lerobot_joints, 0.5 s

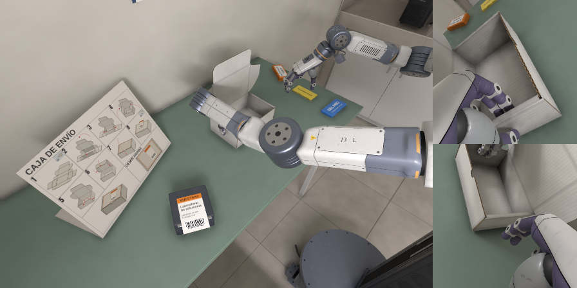R joints 47 33 -47 94 59 -73 -4, 582 -119 147, -6 -4 -100, 67 74 -7, 85, tips 16 -3 125, 24 97 125, 6 97 125, -10 40 66, -21 39 60. L joints 64 21 -60 31 99 -75 -88, 671 209 63, 0 0 -100, -9 100 0, 16, tips 15 -30 124, 24 -62 125, 6 -61 125, -10 -40 66, -22 -39 59. Torso joints 811. Base. Camera 185 711 764, 49 -45 -75, -68 -73 0
{"right_j1.pos": 47.5, "right_j2.pos": 33.1, "right_j3.pos": -47.3, "right_j4.pos": 94.2, "right_j5.pos": 58.9, "right_j6.pos": -72.9, "right_j7.pos": -4.4, "right_grip.pos": 89, "right_thumb_x.pos": 15.6, "right_thumb_y.pos": -3.2, "right_thumb_z.pos": 124.6, "right_index_x.pos": 24.0, "right_index_y.pos": 97.2, "right_index_z.pos": 125.4, "right_middle_x.pos": 6.2, "right_middle_y.pos": 97.4, "right_middle_z.pos": 125.5, "right_ring_x.pos": -9.9, "right_ring_y.pos": 40.4, "right_ring_z.pos": 66.1, "right_little_x.pos": -21.2, "right_little_y.pos": 38.6, "right_little_z.pos": 59.6, "left_j1.pos": 63.9, "left_j2.pos": 21.2, "left_j3.pos": -60.0, "left_j4.pos": 31.1, "left_j5.pos": 98.7, "left_j6.pos": -74.6, "left_j7.pos": -87.7, "left_grip.pos": 17, "left_thumb_x.pos": 15.2, "left_thumb_y.pos": -30.5, "left_thumb_z.pos": 124.3, "left_index_x.pos": 24.0, "left_index_y.pos": -61.7, "left_index_z.pos": 125.3, "left_middle_x.pos": 6.3, "left_middle_y.pos": -61.4, "left_middle_z.pos": 125.2, "left_ring_x.pos": -10.1, "left_ring_y.pos": -40.0, "left_ring_z.pos": 66.1, "left_little_x.pos": -21.8, "left_little_y.pos": -39.1, "left_little_z.pos": 59.2, "t1.pos": 811.1, "forward.pos": 0.0, "left.pos": 0.0, "turn_left.pos": 0.0}

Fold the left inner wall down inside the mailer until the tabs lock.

{"right_j1.pos": 26.2, "right_j2.pos": 54.1, "right_j3.pos": -34.3, "right_j4.pos": 117.3, "right_j5.pos": 46.9, "right_j6.pos": -66.8, "right_j7.pos": 30.5, "right_grip.pos": 89, "right_thumb_x.pos": 15.6, "right_thumb_y.pos": -2.9, "right_thumb_z.pos": 124.6, "right_index_x.pos": 23.5, "right_index_y.pos": 97.7, "right_index_z.pos": 125.2, "right_middle_x.pos": 6.2, "right_middle_y.pos": 97.4, "right_middle_z.pos": 125.0, "right_ring_x.pos": -10.3, "right_ring_y.pos": 39.9, "right_ring_z.pos": 66.2, "right_little_x.pos": -21.0, "right_little_y.pos": 38.6, "right_little_z.pos": 59.6, "left_j1.pos": 63.8, "left_j2.pos": 21.3, "left_j3.pos": -60.0, "left_j4.pos": 31.3, "left_j5.pos": 98.6, "left_j6.pos": -74.5, "left_j7.pos": -87.7, "left_grip.pos": 0, "left_thumb_x.pos": 15.3, "left_thumb_y.pos": -33.9, "left_thumb_z.pos": 124.5, "left_index_x.pos": 24.1, "left_index_y.pos": -51.6, "left_index_z.pos": 125.5, "left_middle_x.pos": 6.4, "left_middle_y.pos": -55.9, "left_middle_z.pos": 125.1, "left_ring_x.pos": -10.2, "left_ring_y.pos": -40.2, "left_ring_z.pos": 66.1, "left_little_x.pos": -21.5, "left_little_y.pos": -39.2, "left_little_z.pos": 59.3, "t1.pos": 811.1, "forward.pos": -0.1, "left.pos": 0.0, "turn_left.pos": 0.0}
